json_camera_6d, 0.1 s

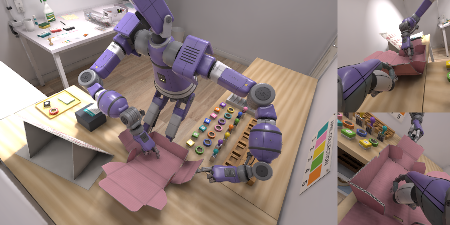R -111 197 976, -15 68 72, 78 53 -34, 0, tips 33 78 94, 29 110 120, 5 40 64, -10 38 59. L 177 279 847, -39 51 77, 92 24 31, 0, tips 33 -78 94, 27 -109 122, 6 -40 64, -10 -38 58. Base. Camera 838, 9 -72 -69
{"right": {"position": [-0.111, 0.197, 0.976], "rotation": [0.612, -0.506, 0.608, 0.777, 0.527, -0.343], "gripper": 0.000, "thumb": [0.033, 0.078, 0.094], "index": [0.029, 0.110, 0.120], "middle": [0.005, 0.040, 0.064], "ring": [-0.010, 0.038, 0.059]}, "left": {"position": [0.177, 0.279, 0.847], "rotation": [0.026, -0.830, 0.558, 0.921, 0.237, 0.310], "gripper": 0.000, "thumb": [0.033, -0.078, 0.094], "index": [0.027, -0.109, 0.122], "middle": [0.006, -0.040, 0.064], "ring": [-0.010, -0.038, 0.058]}, "base": [0.000, 0.000, 0.000]}

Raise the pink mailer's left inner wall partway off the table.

{"right": {"position": [-0.114, 0.203, 0.984], "rotation": [0.615, -0.500, 0.610, 0.766, 0.563, -0.311], "gripper": 0.000, "thumb": [0.033, 0.078, 0.094], "index": [0.027, 0.108, 0.122], "middle": [0.005, 0.040, 0.064], "ring": [-0.010, 0.038, 0.059]}, "left": {"position": [0.171, 0.274, 0.845], "rotation": [0.025, -0.829, 0.559, 0.919, 0.239, 0.313], "gripper": 0.000, "thumb": [0.033, -0.078, 0.095], "index": [0.028, -0.111, 0.121], "middle": [0.006, -0.040, 0.065], "ring": [-0.010, -0.038, 0.058]}, "base": [0.000, 0.000, 0.000]}
